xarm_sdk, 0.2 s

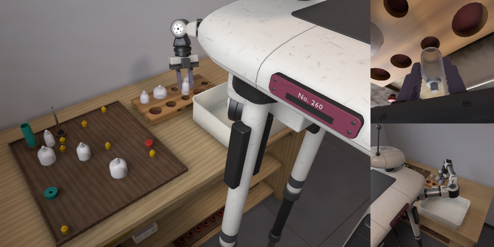R 652 -100 855, -33 14 -94, -37 -93 -1, 33. Base. Camera -169 538 1528, 60 -47 -64, -61 -79 1
arm.set_servo_cartesian([651.8, -99.8, 855.1, -179.7, 20.7, -21.8])
arm.set_gripper_position(252)
base.move(0.0, 0.0, 0.0)

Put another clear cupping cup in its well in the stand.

arm.set_servo_cartesian([652.2, -100.4, 842.8, -179.7, 20.5, -22.5])
arm.set_gripper_position(172)
base.move(-0.1, -0.1, 0.0)
